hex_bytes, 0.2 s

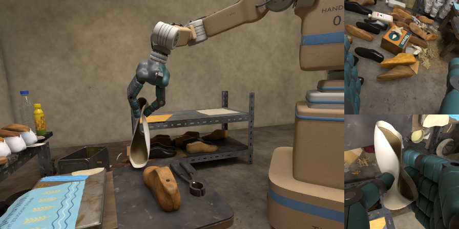R -118 88 700, -39 91 14, -89 -34 -29, 13, tips 0 -26 181, 43 13 184, 14 13 184, -14 13 184, -43 13 184. L 712 153 182, -87 42 -27, -42 -32 85, 156, tips 0 97 180, 43 -93 183, 14 -93 183, -14 -93 183, -43 -93 183. Camera 316, -1 16 99, 100 4 0

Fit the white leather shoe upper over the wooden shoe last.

8BD70F8568668207EDED18008008008008008008008008008008008008008008008018028037FF800801000800800800800800800800800800800800800800800800
